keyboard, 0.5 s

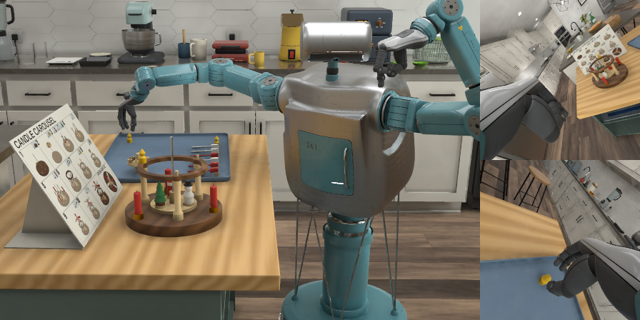R -426 559 2238, 1 100 0, -69 1 72, 33, tips 15 23 124, 24 71 126, 6 71 125. L 335 246 1410, -24 97 -10, 89 26 38, 0, tips 21 -44 80, 17 -47 124, 6 -43 74. Base. Camera 626, 0 30 96, 100 0 0

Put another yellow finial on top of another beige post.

R> a1 f27 x1
